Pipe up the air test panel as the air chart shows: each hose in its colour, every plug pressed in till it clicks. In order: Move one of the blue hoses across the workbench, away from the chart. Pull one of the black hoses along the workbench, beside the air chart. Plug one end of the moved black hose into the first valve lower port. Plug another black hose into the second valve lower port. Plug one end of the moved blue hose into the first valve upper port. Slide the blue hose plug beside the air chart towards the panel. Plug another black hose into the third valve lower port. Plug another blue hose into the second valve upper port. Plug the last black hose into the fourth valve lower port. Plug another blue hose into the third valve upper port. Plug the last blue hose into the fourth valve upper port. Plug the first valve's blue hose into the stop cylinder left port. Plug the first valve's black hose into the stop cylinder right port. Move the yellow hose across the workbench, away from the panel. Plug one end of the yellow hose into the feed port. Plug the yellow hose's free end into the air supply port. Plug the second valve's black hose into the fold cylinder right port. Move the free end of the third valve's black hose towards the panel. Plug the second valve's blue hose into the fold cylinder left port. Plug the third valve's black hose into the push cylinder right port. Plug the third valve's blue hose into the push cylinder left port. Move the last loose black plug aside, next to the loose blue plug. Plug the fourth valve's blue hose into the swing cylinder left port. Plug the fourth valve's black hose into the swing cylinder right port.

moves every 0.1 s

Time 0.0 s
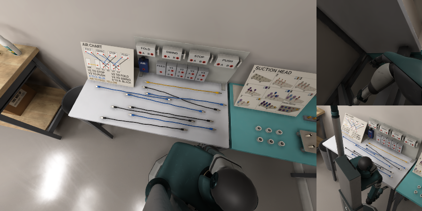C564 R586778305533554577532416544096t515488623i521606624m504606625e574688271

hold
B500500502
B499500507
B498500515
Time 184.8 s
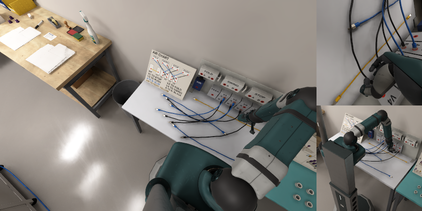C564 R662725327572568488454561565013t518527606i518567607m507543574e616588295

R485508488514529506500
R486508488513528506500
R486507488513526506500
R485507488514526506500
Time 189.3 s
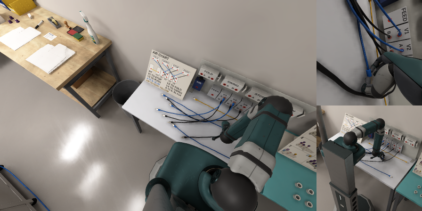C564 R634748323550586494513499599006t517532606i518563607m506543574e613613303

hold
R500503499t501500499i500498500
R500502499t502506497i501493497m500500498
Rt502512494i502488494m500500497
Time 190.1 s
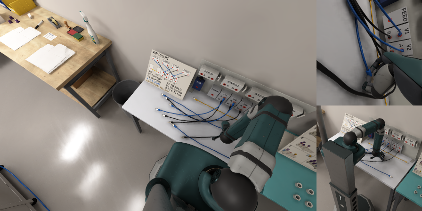C564 R634748322550587494513500599002t517534605i518559606m506543569e613613303

Rt502514493i502488495m500500497
R500502499500499499500
R500502499499496495500m500500497
R500502500499493491500
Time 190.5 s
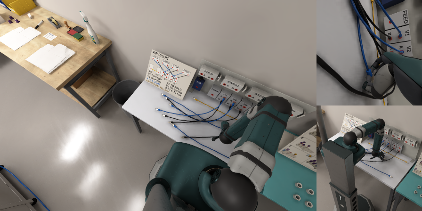C564 R634748322554584495509500600001t517535605i518559606m506543565e613613303

R500503500499492490500
R500503500499493491500i502488494m500501498
R500502499500496494500
R501500500
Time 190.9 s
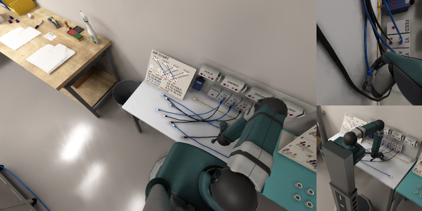C564 R634747322563578500501499600001t517535605i518559606m506544563e612617304

R502495500
R504487501
R505477503499500500500t502511494i502490495m500501499
R507470505498499499500t501507497i501493498
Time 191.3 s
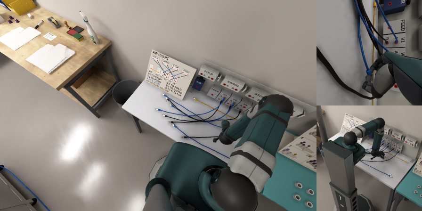C564 R635742323563578499501500600002t517535606i518559607m506545563e613611303

R508469506494496498500t501506498i501494498
R510471507489492497500
R510476508483487496500t501508497i501493497
R511481509479483496500t501510495i502491496
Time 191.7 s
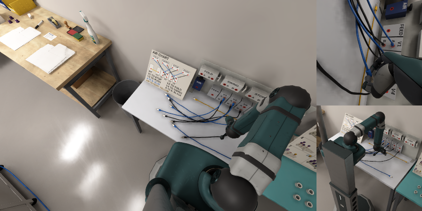C564 R639729326567574495487519597002t518535606i518559607m506545562e612596303

R511484509477480496500t501511494i502490495
R511484509477478496500t501512493i502488494m500500501
R511484508478477497500t502514493i502487493
R511484508478477498500t502515492i503487492
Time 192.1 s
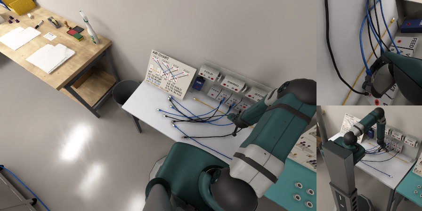C564 R644723330573568494460550577002t518535606i518559607m506545563e609585301

R511483508479476500500
R511484508480476501500
R512488510483479501500
R514494513488483501500
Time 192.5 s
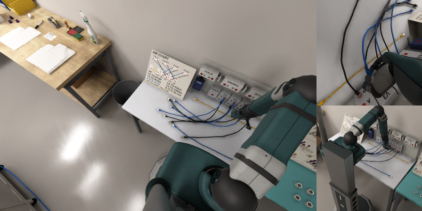C564 R649717334574567501440566544001t518536606i518559607m506545563e608579299

R515502517492489501500t501513493i502488494
R515509521496494501500t501510495i502490495m500500499
R514512522t500506497i501494497
R512512520t500507496i501493496
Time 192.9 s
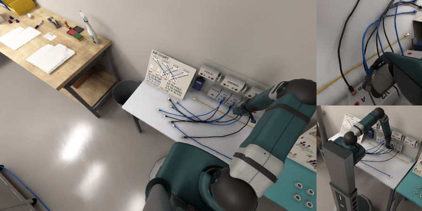C564 R655720342573568503436568536002t518535606i518559608m506545562e609586301

R509509515t501508496i502492496
R506505510t500507497i501493497
hold
hold
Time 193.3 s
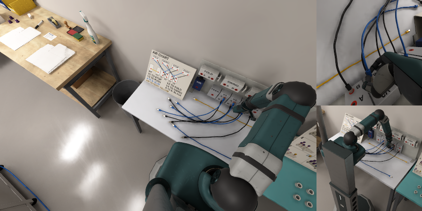C564 R658722346573568503436568536002t518535606i518559608m506545562e610590302

R499500500
hold
R500500500500499500500
hold
hold
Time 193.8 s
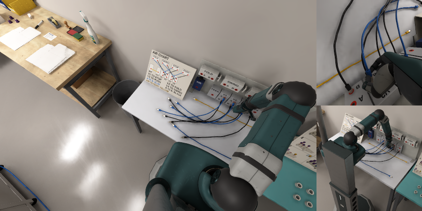C564 R657722346573568504436568535002t518535606i518559608m506545562e610590303

R501500502501499499500
R503500504
R503500504501498499500
R503500504501498498500
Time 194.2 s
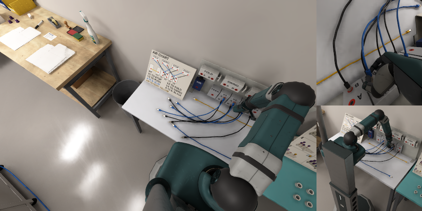C564 R659722347575566506436569535002t518535606i518559608m506545562e610591303

R502500504501497498500
R502500504
R503500504501498499500
R503501504501498498500
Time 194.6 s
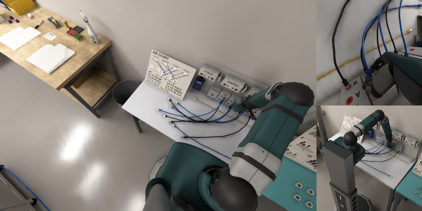C564 R660722349576565509437570534002t518535606i518559608m506545562e610592303

R503500504
R503500504
R503500504
R502500504
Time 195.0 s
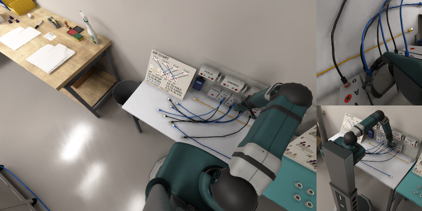C564 R661723351576564510437570533002t517535606i518559608m506545562e610593303

R502499505
R503499505t501507497m500500501
R504499506t502509496i502491495
R504499506t501510495i502490494
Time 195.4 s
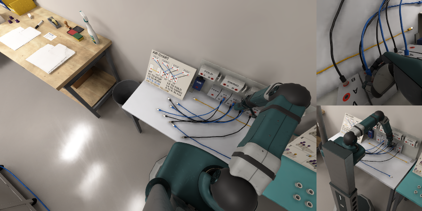C564 R662723353576564510437570533002t519536606i518559607m506545563e610594304

R503500504500500500500t501511494i502488493
R500500499t501513494
Ri503487493
R501500500
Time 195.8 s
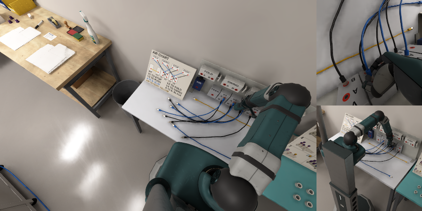C564 R662723352576564510437570533001t519536606i521559608m506545563e610594303

hold
hold
hold
Rt501514492i497487492
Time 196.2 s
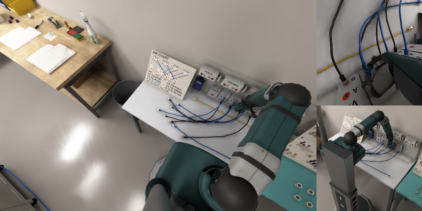C564 R662722353576564510437570534001t519535606i524558608m506545563e610594304

hold
R500500500
R501499502t501511494i501488493m500500499
R502498503t502511495i502489494
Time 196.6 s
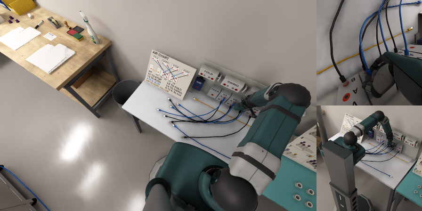C564 R662723353576564510437570533001t519536606i519559608m506545563e610594304

R502497504t501512494i502488493
R503498504t502514493i502486491
R503499504t501514493
R504498505
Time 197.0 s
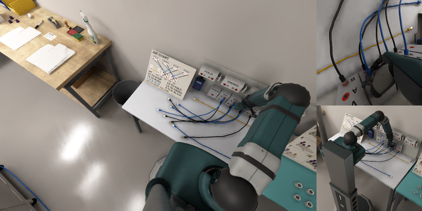C564 R662722353576564510436570533001t519536606i518559608m506545562e610594304

R504498505
R504498506
hold
R504498505
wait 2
R504498505
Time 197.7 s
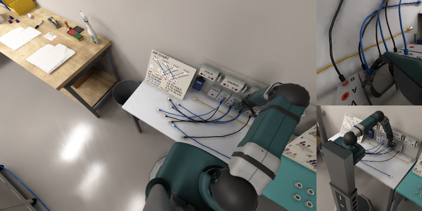C564 R662722354576564510436570533001t520536605i518559608m506545562e610595304

R504497506
R505497507
R505497507
R505497507
hold
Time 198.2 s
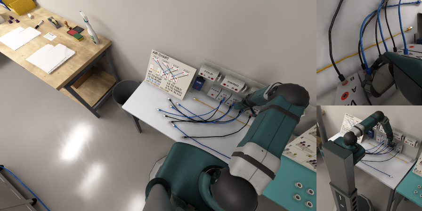C564 R662722354576565510436570533001t521536605i518559608m506545562e610595304

hold
Rt498513494
R505498507
R506498507
hold
Rt499514493i503486492
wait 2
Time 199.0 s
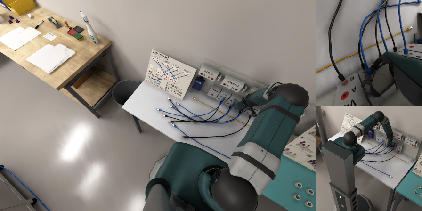C564 R662722354576565510436570533001t521536605i518559608m506545562e610595304

R503499502
R500500499
R499500498
R500500499500500500500
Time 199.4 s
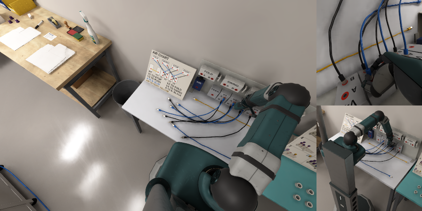C564 R662722353576564510437570533001t520536606i518559608m506545562e610594304

R500500499
Rt499512493i503487492
Rt499511494i502488493
Rt499509495i501490494
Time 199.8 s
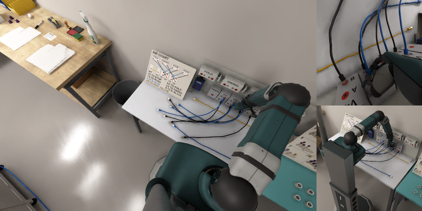C564 R662722353576564510437570533001t520536606i518559608m506545562e610594304

Rt500508496i501492495
Rt501503499i502497499
R500500500t500499500i501501500
Rt500497501i500503500
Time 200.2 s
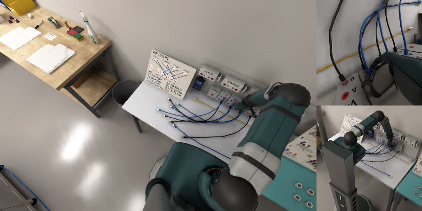C564 R662722353576564510437570533003t520535606i519560609m506545562e610594304

Rt500496500i501505499
Rt499495500i500505499m500499505
Rt498494501i499503500m500499506
Rt498497500i498501500m500500506
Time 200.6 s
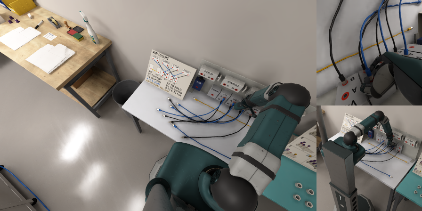C564 R662722353576564510437570533011t519529607i519565608m506544567e610594304

Rm500500506
R499500498501499499500m500500505
R497500495502499498500m500499505
R496500494502499498500
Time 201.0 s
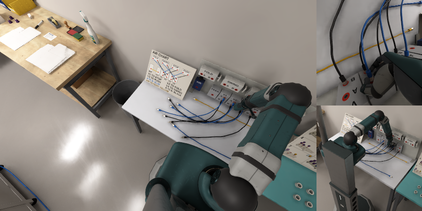C564 R661722352577562512438571534011t518528606i518565608m506544574e610593303

R496499495502499498500
hold
R500500500
hold
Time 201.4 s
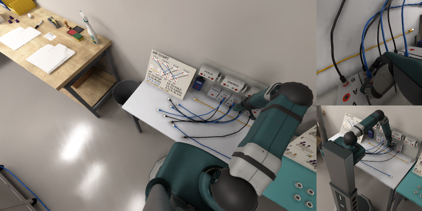C564 R660722351578561513438571534011t518528606i518565608m506543574e610592303

Rt500505500i500495500
hold
Ri500495500
Ri501495500
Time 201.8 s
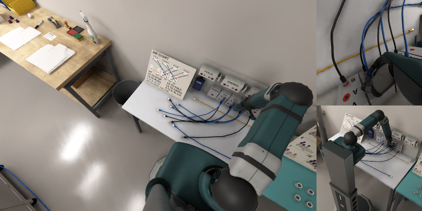C564 R660722351578561513438571534004t518533606i518561608m506543574e610592303

Rt500501500i500499500
Rt500498500i500499499
Rt500503498i501495497m500500499
Rt501509495i502489494m500500497
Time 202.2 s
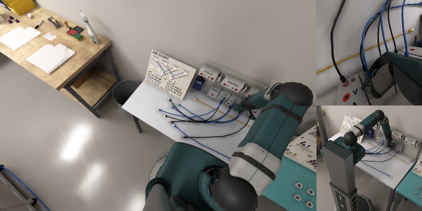C564 R660722351578561513438571534004t518533606i518559608m506543574e610592303

Rt501513493i503486492
R500500500m500500497
Rt502514493i503486493m500500497
Rm500500497
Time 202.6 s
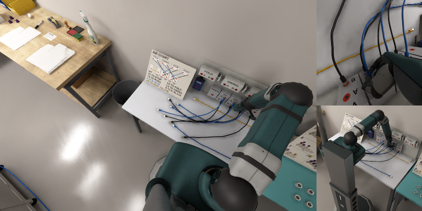C564 R660722351578561513438571534003t518533606i518558608m507544570e610592303

Ri503486492m500500497
Rm500500497
hold
R501500501m500500497
R502499503
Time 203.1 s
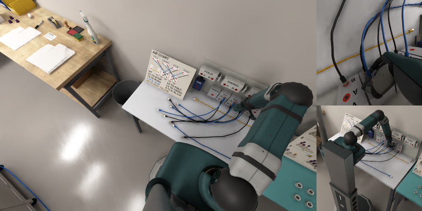C564 R660722351578561513438571534003t518533606i518558608m507544566e610592303

R503498504
R504497506m500501498
R505497507
R506498508
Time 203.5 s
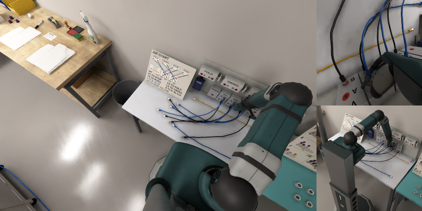C564 R661722352578562513438571534003t520534606i518558608m507544563e610593304

R507498508
R507498508
R506498507
R505498506
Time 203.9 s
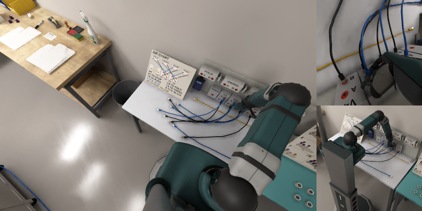C564 R662722354578562513438571534003t520534606i518558608m507545563e610594304

hold
Rt498514493i503485491
hold
hold
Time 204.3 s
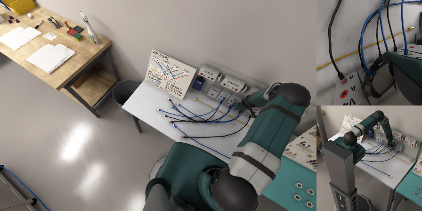C564 R662722354578561513438571534003t520534606i519558608m507545563e610594304

hold
R503498504
R503499505500499499500
R504499506
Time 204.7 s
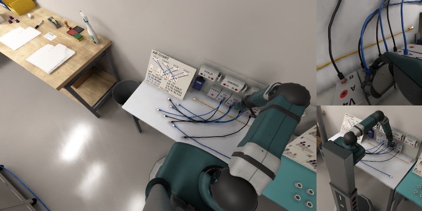C564 R662722355578561514438571533003t520534606i519558608m507545563e610594304

hold
hold
hold
R503498505
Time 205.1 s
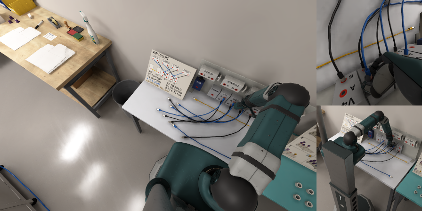C564 R662722355578561514438571533003t520534606i519558608m507545563e610594304

hold
R504499506
hold
R504498506
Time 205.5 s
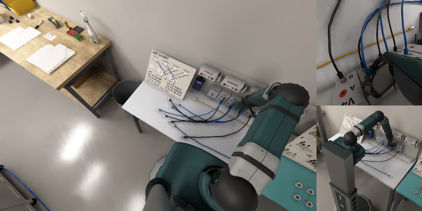C564 R662722355578561514438571533003t520534606i519558608m507545563e610595304

hold
hold
R503499503
R501500500
R500500498
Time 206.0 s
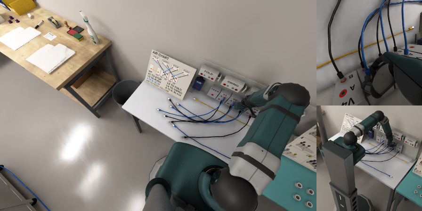C564 R662722355578561514438571533003t520534606i519558608m507545563e610594304

R499500497t499510495i502489493
Rt500504498i501496498
R499501498t501499500i500501500
Rt501497500i499503500
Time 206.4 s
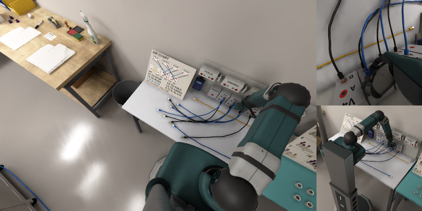C564 R662722354578561514438571534003t519533606i520559608m507545563e610594304

Rt500495500i499505500
Rt499493500i499509499m500499505
Rt498496500i498506499m500498507
R500499500i499503500m500499508
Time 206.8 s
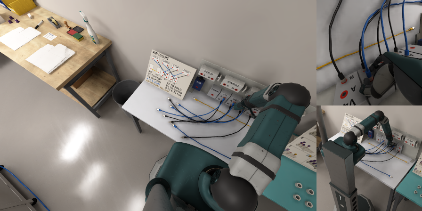C564 R662722354578561514438571533013t519527606i518567607m507543567e610594304

Ri499500500m500500506
R498498497m500501504
R495496494
R490490489
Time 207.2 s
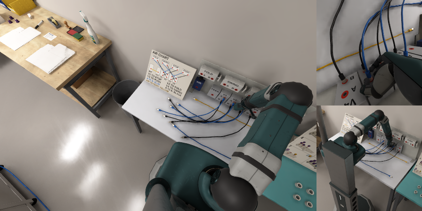C564 R661721353578561514438571533014t518527606i517567608m507544573e609592303

R485484483500501500500m500500501
R484478476501503500500
R486477469503507501500
R492487460506514501500
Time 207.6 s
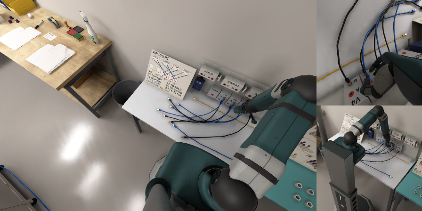C564 R654712341579561511441570540014t518527606i517567608m507544574e608580300

R498499454509520501500
R503508450512525502500
R505512448513528502500
R506513446515529502500
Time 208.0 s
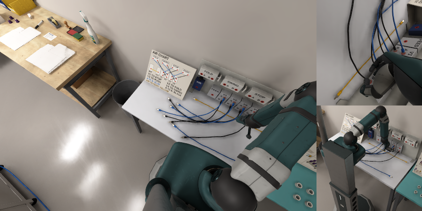C564 R655716320578563492460558571014t518527606i517567608m507544574e613577294

R506513444515530501500
R506513445515530501500
R506512447515528501500
R506511449515528500500
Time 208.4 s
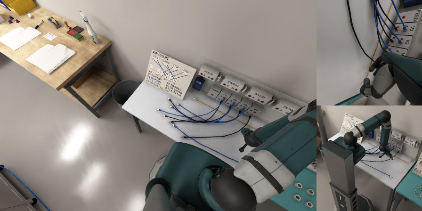C564 R656721297569568475495539592014t518527606i517567608m507544574e623583285

R506512449515527500500
R506512449515527499500
R506512450515526498500
R505513450514525498500
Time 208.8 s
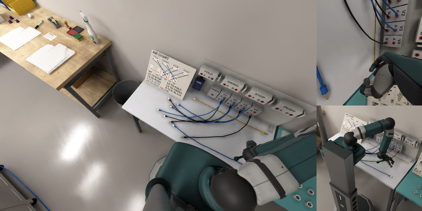C564 R658726276558574466532518593014t518527606i517567608m507544574e633591274

R504514449512524498500
R504515450511523498500
R504515453510521498500
R504511463507516498500
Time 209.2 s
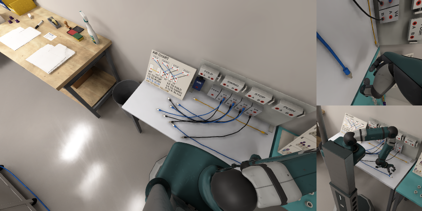C564 R659732258549578461558504581014t518527606i517567608m507544574e640601259

R503507476504510498500
R501503488
R500501496
R500500499500500500500
hold
R499501500
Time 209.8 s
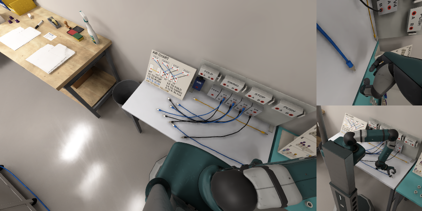C564 R660734252546579460566500576014t518527606i517567608m507544574e641605253

R496505503500499500500t500503499i500498499m500500499
R492512507500498500500t500501500i500500501m499500500
R488519511500496500500t500502499i500498499m500500499
R486523513500495500500t500504499i501496499m500500497
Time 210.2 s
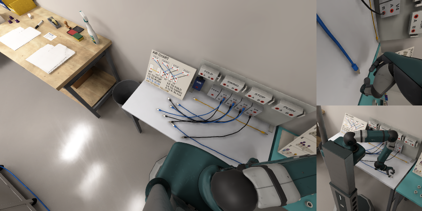C564 R657739254548579461563500577012t518528606i517566608m506543574e641610256

R488523510t500499500i500499500m500500501
R494519506t500501500i500499500m500500501
R498514503500499500500t500499501i500501501m500500502
R499510501
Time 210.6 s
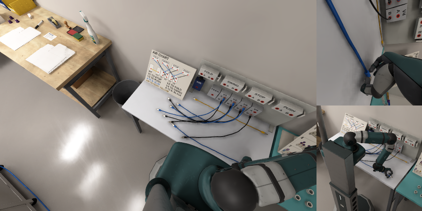C564 R654747257549579463561500580009t518530606i518564607m506543574e640619258

R499506501
Rt500504501i500496501
hold
hold
